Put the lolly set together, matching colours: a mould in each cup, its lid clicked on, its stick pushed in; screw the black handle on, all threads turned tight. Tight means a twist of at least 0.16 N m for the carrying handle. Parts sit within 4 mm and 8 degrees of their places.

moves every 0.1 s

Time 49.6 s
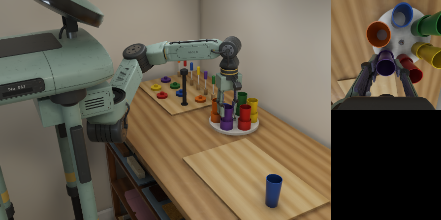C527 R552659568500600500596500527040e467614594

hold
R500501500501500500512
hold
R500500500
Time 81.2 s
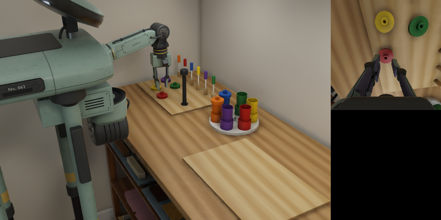C527 R489663646500600500596500527030e418620593

hold
R500511500
R500522501
R500525501
R500519500
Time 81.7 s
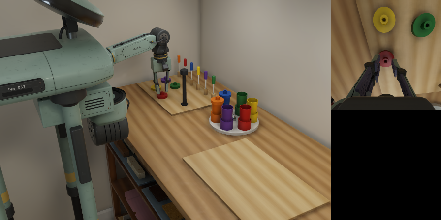C527 R489670647500600500596500527030e417623594

R500510500
R500504500
hold
R500501500500500500477
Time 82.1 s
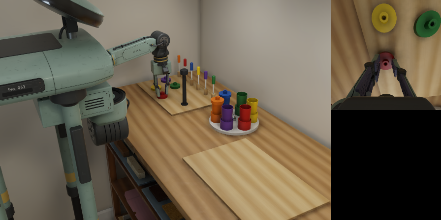C527 R489672647500600500596500527030e417625594

hold
hold
R501501500
hold
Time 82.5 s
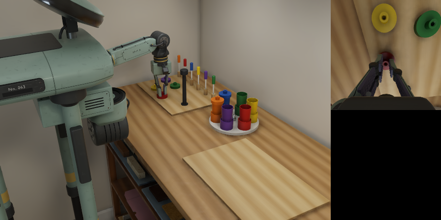C527 R489672647500600500596500527015e417625594

hold
hold
hold
hold
hold
